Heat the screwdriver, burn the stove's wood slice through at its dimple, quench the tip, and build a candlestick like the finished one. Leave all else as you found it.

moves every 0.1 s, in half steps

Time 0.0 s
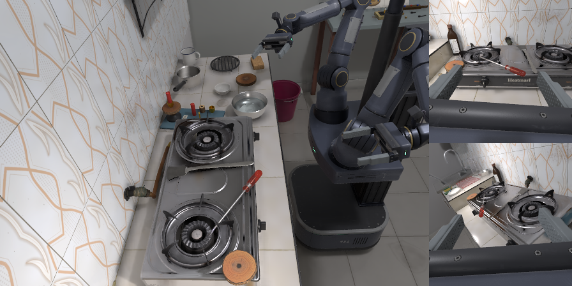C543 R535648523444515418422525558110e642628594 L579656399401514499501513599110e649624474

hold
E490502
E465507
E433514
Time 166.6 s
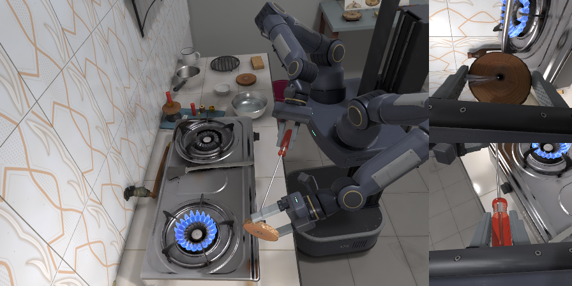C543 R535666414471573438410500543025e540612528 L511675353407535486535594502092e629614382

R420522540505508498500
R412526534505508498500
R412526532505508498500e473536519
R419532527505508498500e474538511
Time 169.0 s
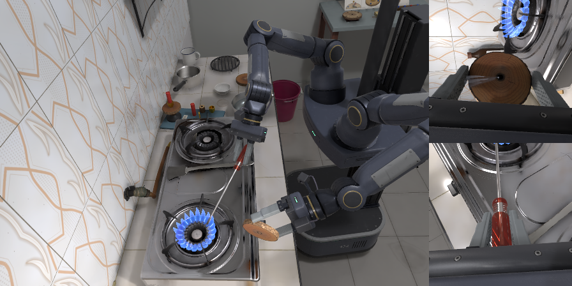C543 R502685419468578446414500551025e530628529 L511675353407535486535594502092e629614382

hold
hold
hold
hold
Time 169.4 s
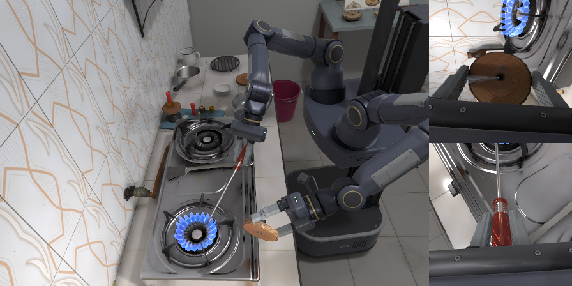C543 R502685419468578446414500551025e530628529 L511675353407535486535594502092e629614382

hold
hold
hold
hold
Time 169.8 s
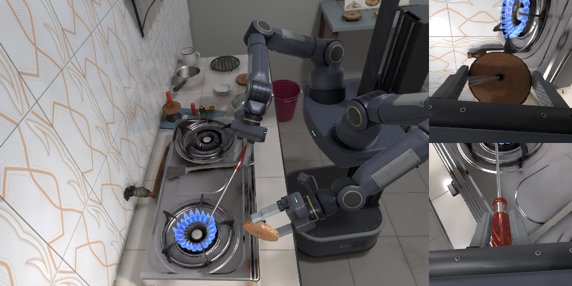C543 R502685419468578446414500551025e530628529 L511675353407535486535594502092e629614382

hold
hold
hold
hold
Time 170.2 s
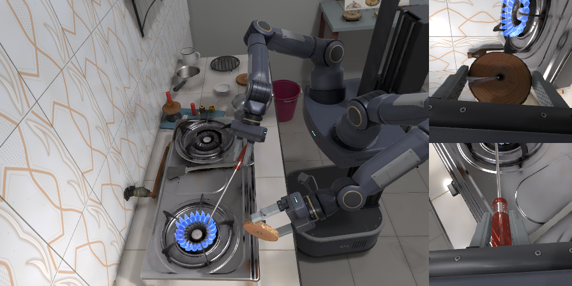C543 R502685419468578446414500551025e530628529 L511675353407535486535594502092e629614382

hold
hold
hold
hold
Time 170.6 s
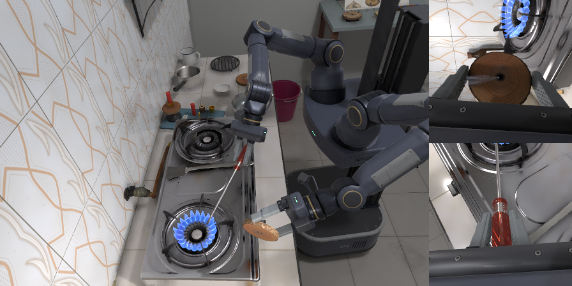C543 R502685419468578446414500551025e530628529 L511675353407535486535594502092e629614382

hold
hold
hold
hold
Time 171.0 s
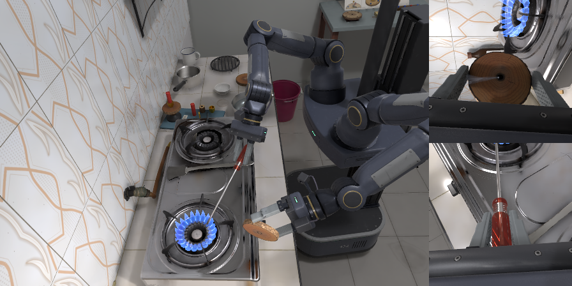C543 R502685419468578446414500551025e530628529 L511675353407535486535594502092e629614382

hold
hold
hold
hold
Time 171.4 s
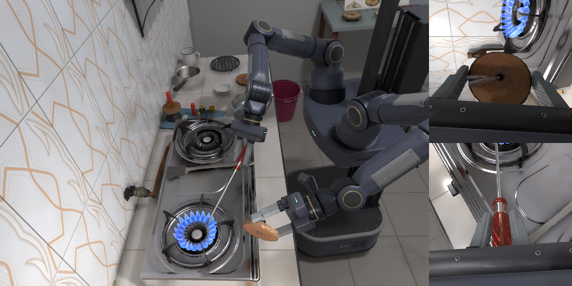C543 R502685419468578446414500551025e530628529 L511675353407535486535594502092e629614382

hold
hold
hold
hold
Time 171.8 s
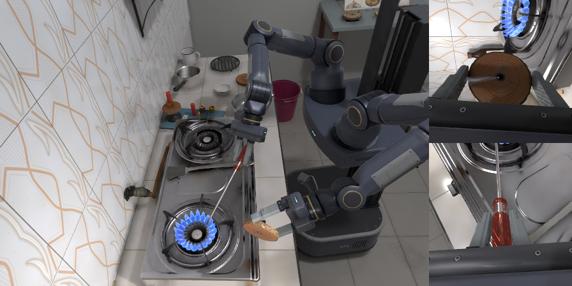C543 R502685419468578446414500551025e530628529 L511675353407535486535594502092e629614382

hold
hold
hold
hold
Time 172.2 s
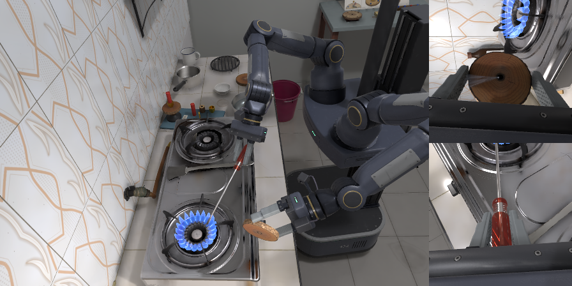C543 R502685419468578446414500551025e530628529 L511675353407535486535594502092e629614382

hold
hold
hold
hold
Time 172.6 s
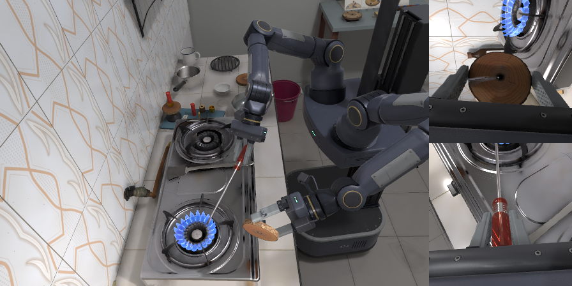C543 R502685419468578446414500551025e530628529 L511675353407535486535594502092e629614382

hold
hold
hold
hold
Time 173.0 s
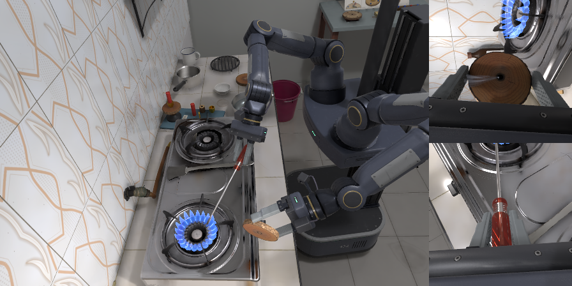C543 R502685419468578446414500551025e530628529 L511675353407535486535594502092e629614382

hold
hold
hold
hold
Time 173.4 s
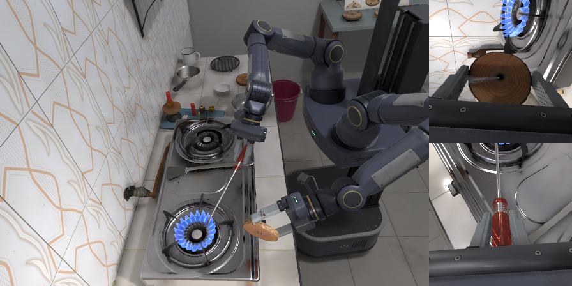C543 R502685419468578446414500551025e530628529 L511675353407535486535594502092e629614382

hold
hold
hold
hold
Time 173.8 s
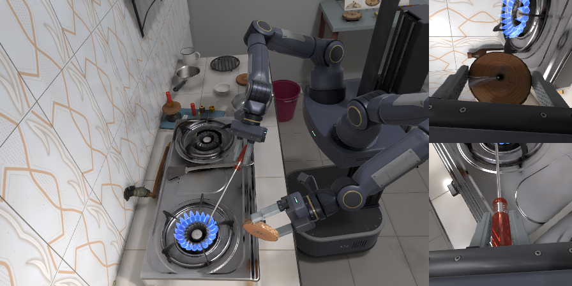C543 R502685419468578446414500551025e530628529 L511675353407535486535594502092e629614382

hold
hold
hold
hold
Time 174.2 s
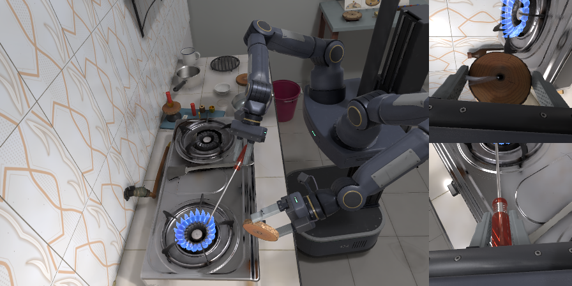C543 R502685419468578446414500551025e530628529 L511675353407535486535594502092e629614382

hold
hold
hold
hold
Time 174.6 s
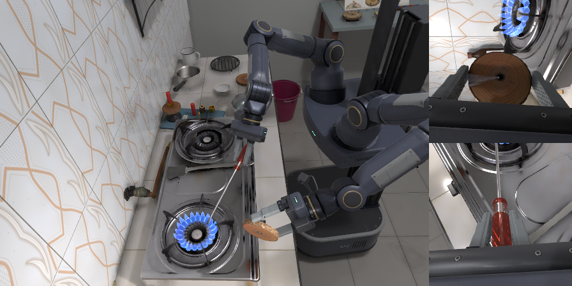C543 R502685419468578446414500551025e530628529 L511675353407535486535594502092e629614382

hold
hold
hold
hold
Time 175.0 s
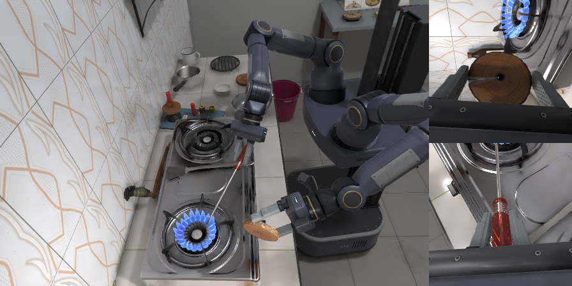C543 R502685419468578446414500551025e530628529 L511675353407535486535594502092e629614382

hold
hold
hold
hold
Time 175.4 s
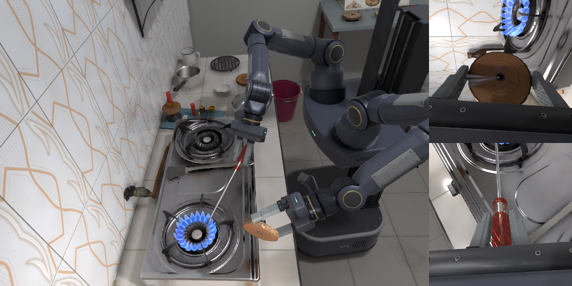C543 R502685419468578446414500551025e530628529 L511675353407535486535594502092e629614382

hold
hold
hold
hold
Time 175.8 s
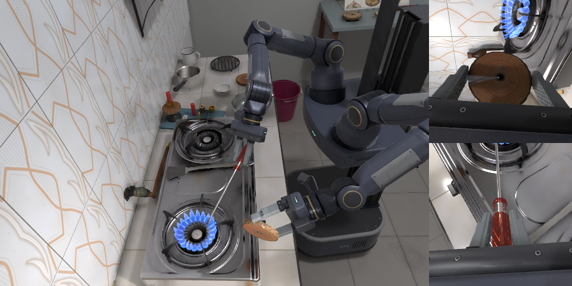C543 R502685419468578446414500551025e530628529 L511675353407535486535594502092e629614382

hold
hold
hold
hold
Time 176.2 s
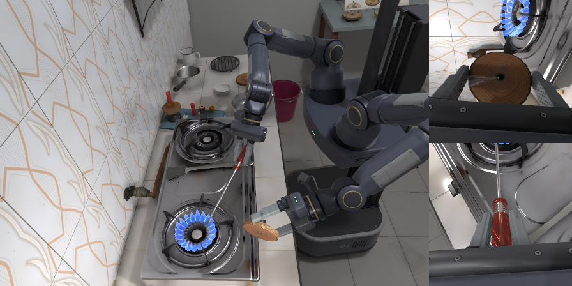C543 R502685419468578446414500551025e530628529 L511675353407535486535594502092e629614382

hold
hold
hold
hold
